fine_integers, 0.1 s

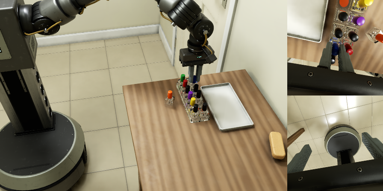R 502 1 184, 0 0 -100, 0 -100 0, 110. L 360 774 78, 9 0 -100, 1 -100 0, 15. Camera 1128 455 789, -70 12 -70, 18 98 -2
50168,59,18436,31410,-17,-10,11000,35952,77386,7775,31380,126,1370,1466

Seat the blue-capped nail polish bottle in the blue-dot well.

50147,53,18447,31414,-18,-5,11000,35931,77320,7137,31377,127,1378,47
